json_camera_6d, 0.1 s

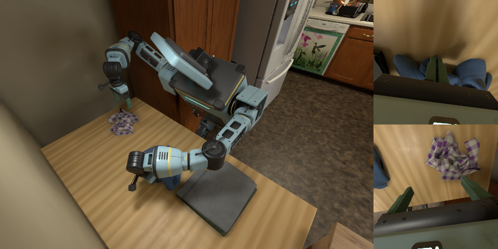R -364 -126 1060, 2 72 69, -75 -44 49, 110. L -167 270 900, 16 58 80, -78 -43 46, 3. Base. Camera 1644, -2 -72 -69
{"right": {"position": [-0.364, -0.126, 1.060], "rotation": [-0.657, 0.530, -0.536, -0.754, -0.443, 0.486], "gripper": 0.110}, "left": {"position": [-0.167, 0.270, 0.900], "rotation": [-0.606, 0.697, -0.383, -0.779, -0.425, 0.460], "gripper": 0.003}, "base": [0.000, 0.000, 0.000]}

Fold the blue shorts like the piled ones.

{"right": {"position": [-0.364, -0.127, 1.060], "rotation": [-0.657, 0.529, -0.537, -0.754, -0.443, 0.486], "gripper": 0.110}, "left": {"position": [-0.189, 0.249, 0.879], "rotation": [-0.571, 0.669, -0.476, -0.817, -0.402, 0.415], "gripper": 0.000}, "base": [0.000, 0.000, 0.000]}
